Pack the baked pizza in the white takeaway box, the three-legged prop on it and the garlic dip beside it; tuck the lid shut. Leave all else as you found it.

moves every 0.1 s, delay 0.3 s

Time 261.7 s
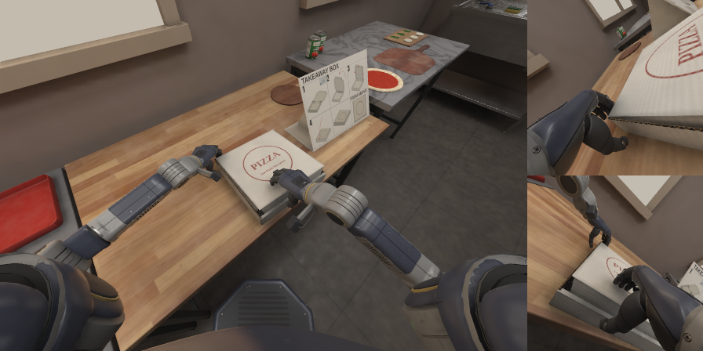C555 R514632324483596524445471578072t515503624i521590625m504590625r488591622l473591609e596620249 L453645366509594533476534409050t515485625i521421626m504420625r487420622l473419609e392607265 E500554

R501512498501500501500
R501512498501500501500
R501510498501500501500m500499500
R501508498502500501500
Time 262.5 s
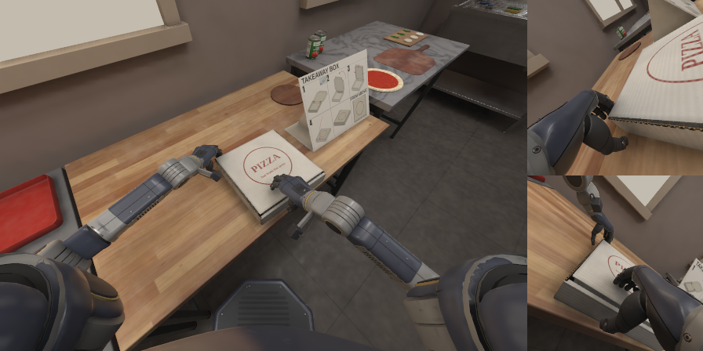C555 R514639323481594528446466577072t515503624i521590625m504591625r488591622l473591609e598619242 L453645366509594533476534409050t515485625i521421626m504420625r487420622l473419609e392607265 E500554

hold
hold
R500497499500500500500 L499496499
R501493499m500498501 L498492500
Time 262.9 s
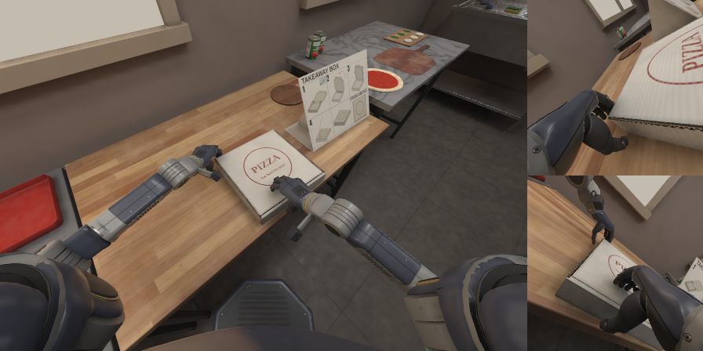C555 R514640323481594528446466577072t515503624i521590625m504591625r488591622l473591609e598619241 L453645367509594533476534409050t515485625i521421626m504420625r487420622l473419609e392607265 E500554

R501485498m500499500 L495485501
R501479498m500501500 L494479501
R501474498502500501500m500501500e498502506 L492473498
R501470498503500502500e498502504 L491470494
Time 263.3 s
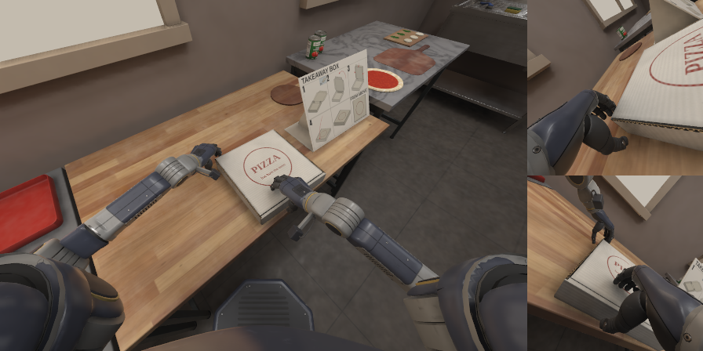C555 R514637323481594528446466577072t515503624i521590625m504589626r488591622l473591609e598619242 L452642367509594533476534409050t515485625i521421626m504420625r487420622l473419609e390605266 E500554

R501466497506500504500 L491466486
R501464497509500506500 L491462479
R502463497510500508500 L491460472e483478485
R502462497511500509500 L492460469e483476482
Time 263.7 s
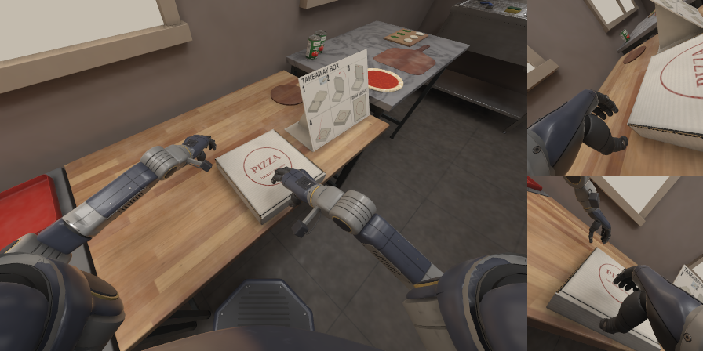C555 R515624323478592532447461575072t515503624i521590625m504590625r488591622l473591609e598619244 L448629364509594533476534409050t515485625i521421626m504420625r487420622l473419609e385598265 E500554

R501464498511500508500 L492463471e486477483
R501469498510500507500 L493467474e488479484
R501478498507500505500 L495476481e492485488
R501487499505500503500 L497485489e496489494
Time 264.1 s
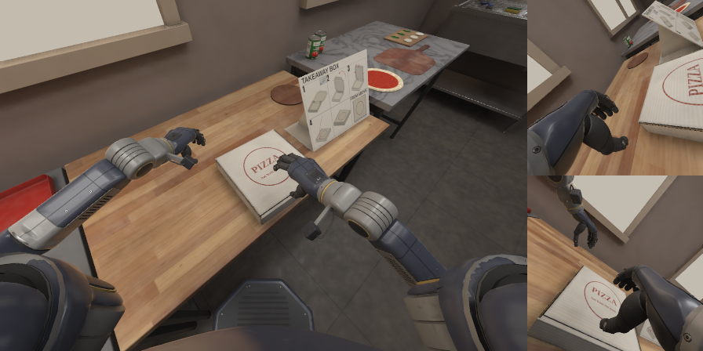C555 R515608323467582546453443567072t515503624i521590625m504590625r488591622l473591609e599619240 L444612352509594533476535409050t515485625i521421626m504420625r487420622l473419609e378588257 E500554

R500494499 L499494495
R500498499 L500498498
hold
hold
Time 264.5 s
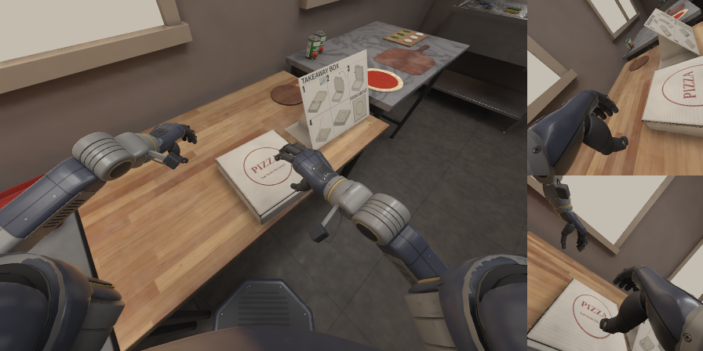C555 R515601323463577553456436563072t515503624i521590625m504590625r488591622l473591609e599619238 L442605347509594533476534409050t515485625i521421626m504420625r487420622l473419609e375583254 E500554

hold
hold
hold
hold
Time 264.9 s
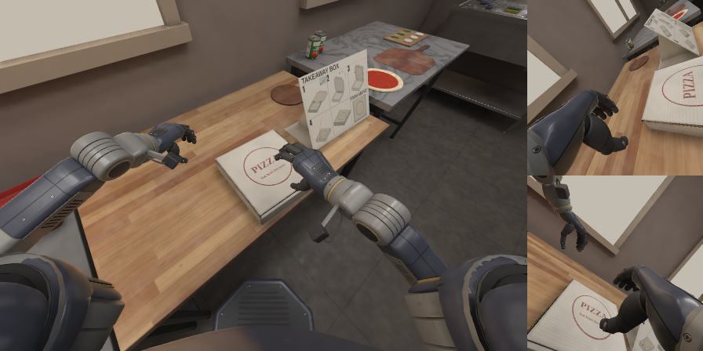C555 R515601323463577553456436563072t515503624i521590625m504590625r488591622l473591609e599619238 L442605347509594533476534409050t515485625i521421626m504420625r487420622l473419609e375583253 E500554

hold
hold
hold
hold
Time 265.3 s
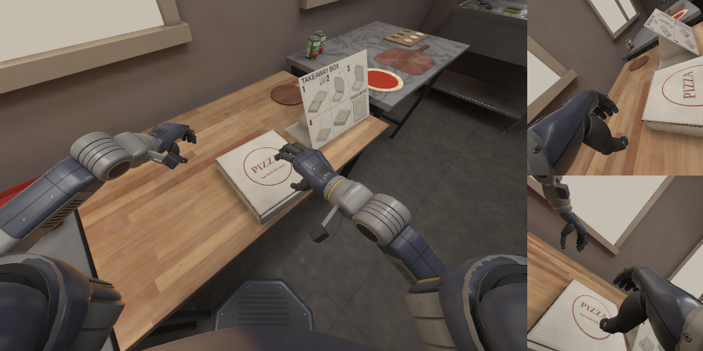C555 R515601323463577553456436563072t515503624i521590625m504590625r488591622l473591609e599619238 L442605347509594533476534409050t515485625i521421626m504420625r487420622l473419609e375583253 E500554

done
